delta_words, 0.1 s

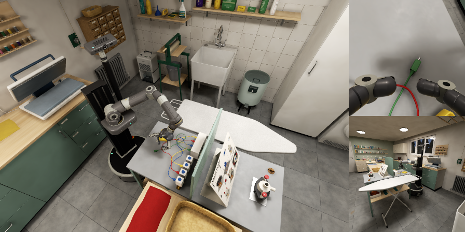R -162 1168 694, -50 82 -29, -66 -13 74, 26, tips 0 -26 158, 30 123 159, 0 23 160, -30 123 158. Base. Camera 2134, -3 75 66, 100 4 0

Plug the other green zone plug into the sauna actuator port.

R left 15 down 20 away 11 cw 9 tipright 1 open 1t500500500i500502498m500501500r500501499 B500500500
